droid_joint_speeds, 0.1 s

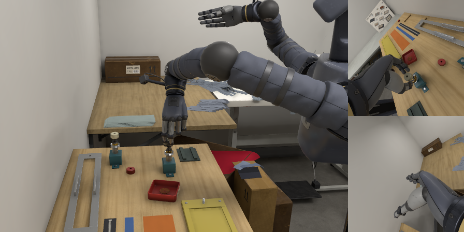R joints 120 72 -68 137 -126 97 -28, 462 -291 462, 91 37 -17, 37 -93 -4, 96, tips 15 -12 123, 21 106 124, 4 106 125, -13 107 122, -28 104 102. L joints 111 -1 -117 73 108 -108 161, 533 52 109, 0 0 -100, 13 -99 0, 29, tips 15 -24 124, 24 -68 125, 7 -68 125, -10 -40 66, -22 -39 59. Torso joints 627. Base. Camera 345 1055 545, 16 -93 -33, -98 -17 1

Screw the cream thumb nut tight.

[0.01, -0.01, 0.01, 0.01, 0.01, 0.02, 0.00, 0.00, 0.000, 0.000, 0.000, 0.000, 0.000, 0.000, 0.000, 0.000, 0.000, 0.000, 0.000, 0.000, 0.000, 0.000, 0.000, 0.01, 0.01, 0.00, 0.02, 0.00, 0.00, 0.01, 0.73, -0.003, -0.022, 0.000, 0.000, 0.018, 0.000, 0.000, 0.025, 0.000, 0.000, 0.000, 0.000, 0.000, 0.000, 0.000, 0.000, 0.000, 0.000, 0.00]
